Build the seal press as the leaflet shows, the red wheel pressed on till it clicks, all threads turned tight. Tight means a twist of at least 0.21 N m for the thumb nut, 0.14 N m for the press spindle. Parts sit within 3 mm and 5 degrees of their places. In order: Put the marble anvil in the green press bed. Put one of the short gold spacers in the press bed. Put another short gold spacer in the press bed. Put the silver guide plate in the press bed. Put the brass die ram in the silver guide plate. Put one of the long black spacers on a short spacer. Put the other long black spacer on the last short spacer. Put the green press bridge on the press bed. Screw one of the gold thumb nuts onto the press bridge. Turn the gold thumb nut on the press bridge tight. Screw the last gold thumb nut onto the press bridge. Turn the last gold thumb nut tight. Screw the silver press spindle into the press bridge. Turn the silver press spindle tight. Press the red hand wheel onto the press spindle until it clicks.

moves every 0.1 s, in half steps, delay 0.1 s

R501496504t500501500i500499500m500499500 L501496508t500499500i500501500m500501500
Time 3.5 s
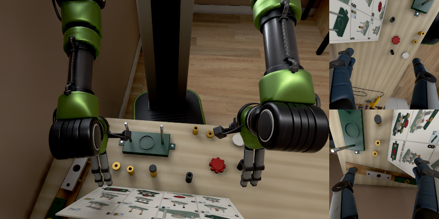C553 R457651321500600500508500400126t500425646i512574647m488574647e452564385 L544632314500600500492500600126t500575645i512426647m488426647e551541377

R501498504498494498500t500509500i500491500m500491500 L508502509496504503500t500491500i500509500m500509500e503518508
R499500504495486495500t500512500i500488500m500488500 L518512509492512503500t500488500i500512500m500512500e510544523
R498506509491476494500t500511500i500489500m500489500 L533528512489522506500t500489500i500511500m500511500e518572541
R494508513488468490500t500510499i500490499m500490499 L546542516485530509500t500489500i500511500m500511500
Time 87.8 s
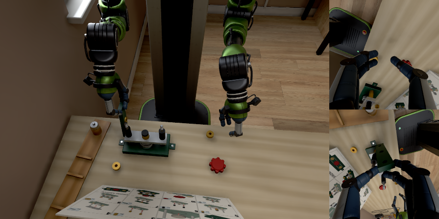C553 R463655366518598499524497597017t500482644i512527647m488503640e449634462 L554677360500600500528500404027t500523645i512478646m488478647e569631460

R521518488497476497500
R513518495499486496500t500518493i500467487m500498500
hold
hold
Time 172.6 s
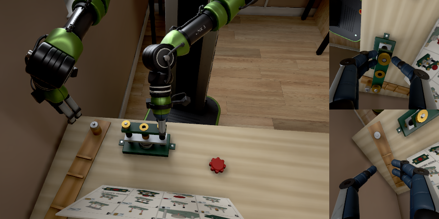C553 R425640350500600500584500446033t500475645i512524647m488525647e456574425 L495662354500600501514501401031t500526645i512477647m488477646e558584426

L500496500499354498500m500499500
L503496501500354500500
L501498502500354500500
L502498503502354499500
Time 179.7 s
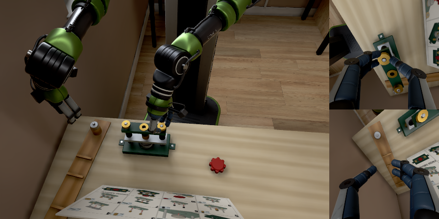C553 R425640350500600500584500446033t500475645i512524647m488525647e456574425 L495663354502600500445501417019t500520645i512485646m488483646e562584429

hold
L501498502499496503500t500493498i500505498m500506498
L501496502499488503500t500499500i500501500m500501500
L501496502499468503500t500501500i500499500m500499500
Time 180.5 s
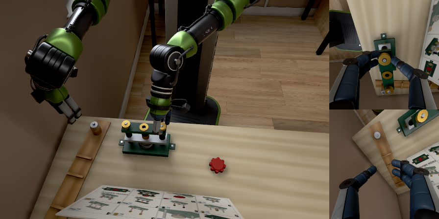C553 R425640350500600500584500446033t500475645i512524647m488525647e456574425 L495663354501600501477501403026t500524645i512481646m488480646e561584428

L500496500497364499500t500503500i500495500m500497500
L500498500497358499500t500501500
L500498500499356498500t500499500
L503496501499354498500
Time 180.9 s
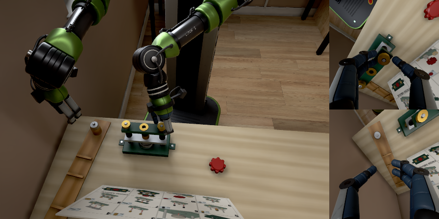C553 R425640350500600500584500446033t500475645i512524647m488525647e456574425 L495663354500600501554501416034t500527645i512476646m488476647e552582422

L501496502500354500500
L502498503500354500500
L502498503502354499500
L502498503502356499500
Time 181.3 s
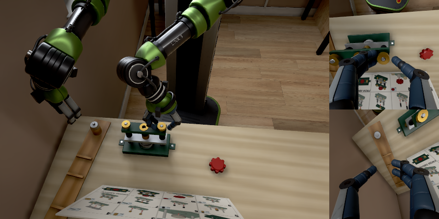C553 R425640350500600500584500446033t500475645i512524647m488525647e456574425 L495663354499600500599501486033t500526645i512476646m488476647e541577412

L502496503503356501500
L502498503503356501500
L502498503503354501500
L502498503502354499500
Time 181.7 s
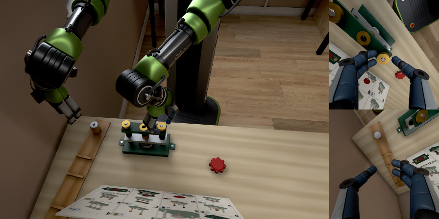C553 R425640350500600500584500446033t500475645i512524647m488525647e456574425 L495663354499600500575501566033t500526645i512476646m488476647e537573402

L501496502500354500500
L499498503500356500500
L499498503501356502500
L499498503501356502500
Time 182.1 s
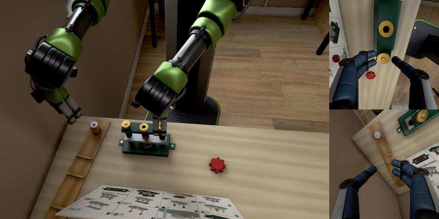C553 R425640350500600500584500446033t500475645i512524647m488525647e456574425 L495662354500600499499501600033t500526645i512476646m488476647e542575401

L501498502501354502500
L499498503501354502500
L501498502500354500500
L501498502498356501500
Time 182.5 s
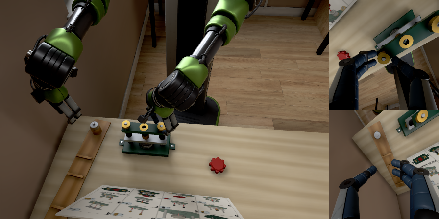C553 R425640350500600500584500446033t500475645i512524647m488525647e456574425 L495662354500600500423500564033t500526645i512476646m488476647e552580411

L501500502498356501500
L501500502498362501500
L500500500498370501500
L500500500497388502500
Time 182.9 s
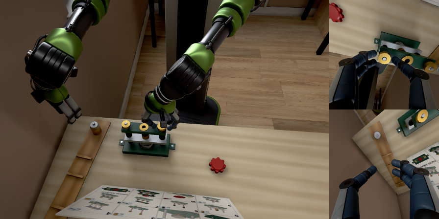C553 R425640350500600500584500446033t500475645i512524647m488525647e456574425 L495663354501600501401501485033t500526645i512476646m488476647e560584423

L497500499497406502500
L498500501497436502500
L498500501498466501500
hold
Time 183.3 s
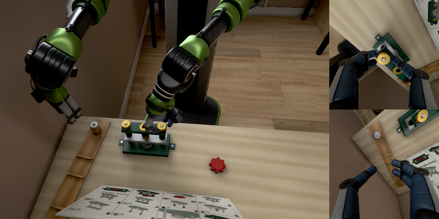C553 R425640350500600500584500446033t500475645i512524647m488525647e456574425 L495663353500600500422500438033t500526645i512476646m488476647e563584428

hold
hold
L501498502500502500500t500498500i500501500m500501500
L501498502500504500500t500495500i500505500m500505500
hold
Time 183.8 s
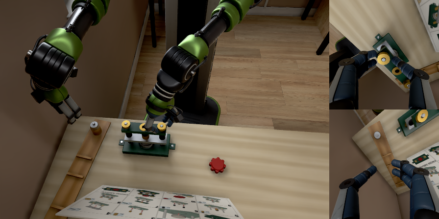C553 R425640350500600500584500446033t500475645i512524647m488525647e456574425 L495663353500600500423500436032t500525645i512476646m488476647e563585429

L501500502500504500500t500495500i500505500m500505500
L501500502500506500500t500495500i500505500m500505500
L501500502500512500500t500499500i500505500m500505500
L499500503500526500500t500499500i500501500m500501500
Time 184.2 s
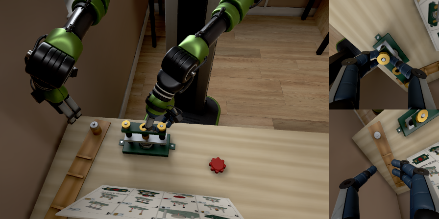C553 R425640350500600500584500446033t500475645i512524647m488525647e456574425 L495663353500600500422500438022t500521646i512481647m488481647e563584428

L499500503500542500500t500494498i500504499m500503499
L501500502499570498500t500489496i500507497m500506497
L501500502500594500500t500486495i500510496m500508497
L502498503500616500500i500510496
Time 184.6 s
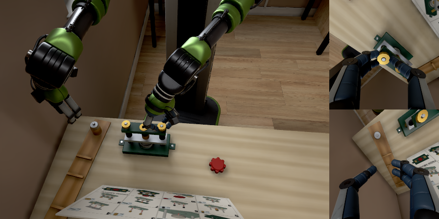C553 R425640350500600500584500446033t500475645i512524647m488525647e456574425 L495663354501600500410500457020t500519645i512481647m488483646e562584427

L502498503501630502500t500487495i500510497m500508498
L502498503500638500500
L502498503501642502500
L502498503502644499500
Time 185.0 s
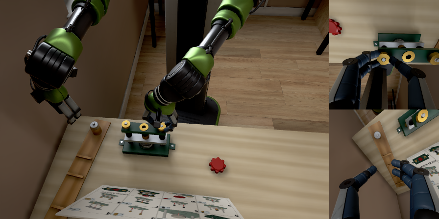C553 R425640350500600500584500446033t500475645i512524647m488525647e456574425 L495663354501600499404501527018t500519645i512482646m488484646e558583419

L502498503502644499500
L502498503502644499500
L504498502502642499500
L504498502502642499500
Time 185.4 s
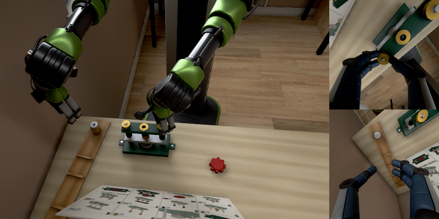C553 R425640350500600500584500446033t500475645i512524647m488525647e456574425 L495663354500600498457501590018t500518645i512482646m488484646e549578407

L504498502502642499500
L504498502501644497500
L504498502501644497500
L503498501501642497500
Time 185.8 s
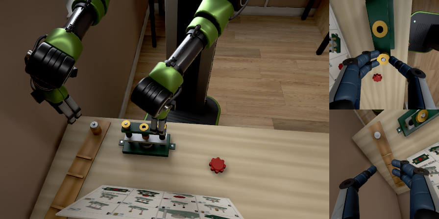C553 R425640350500600500584500446033t500475645i512524647m488525647e456574425 L495663354499600499539501592018t500518645i512482646m488484646e539573400

L503498501502642499500
L503498501500642500500
L503498501500642500500
L501498502499642498500
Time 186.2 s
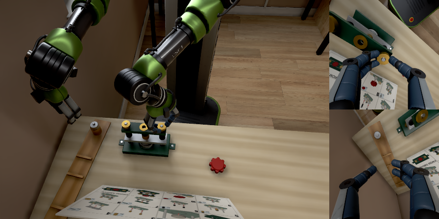C553 R425640350500600500584500446033t500475645i512524647m488525647e456574425 L495663354499600500595501532018t500518645i512482646m488484646e536573404

L501498502499644498500
L501498502499644498500
L501498502498644501500
L501498502498642501500
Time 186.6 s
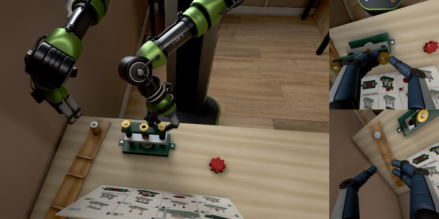C553 R425640350500600500584500446033t500475645i512524647m488525647e456574425 L495663353500600501586501450018t500518645i512482646m488484646e543579414

L501498502498642501500
L501498502498640501500
L501498502498636501500
L500498504499628503500
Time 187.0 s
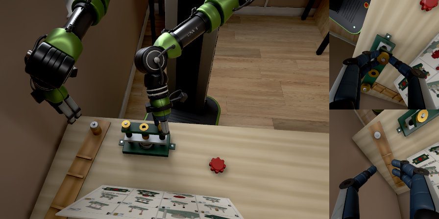C553 R425640350500600500584500446033t500475645i512524647m488525647e456574425 L495663353501600502520501402018t500518645i512482646m488484646e554583424

L500498504499614503500
L501498502498588504500
L501498502498552504500
hold
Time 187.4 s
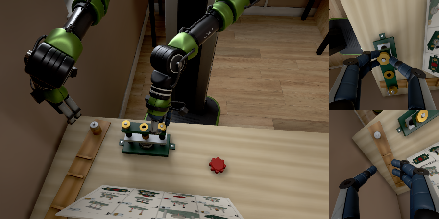C553 R425640350500600500584500446033t500475645i512524647m488525647e456574425 L495663353502600500453501412018t500519645i512482646m488484646e561584428

hold
hold
hold
L501498502501496502500t500493498i500506498m500505498
